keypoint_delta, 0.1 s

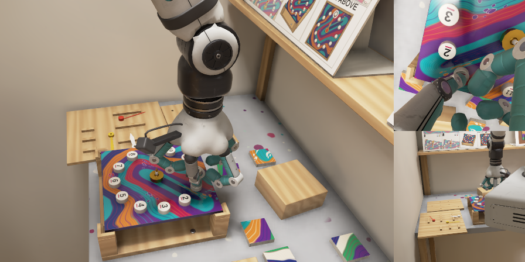R 22 421 427, 0 100 0, 32 0 95, 21, tips 0 1 146, 26 -8 109, 16 22 108, -16 22 108, -26 -9 109. Base. Camera 510, 3 59 80, 100 -5 0

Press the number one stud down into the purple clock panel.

R499510499501499504498499496t500499501i500500500m500499500r500500500l500500500 B500500500
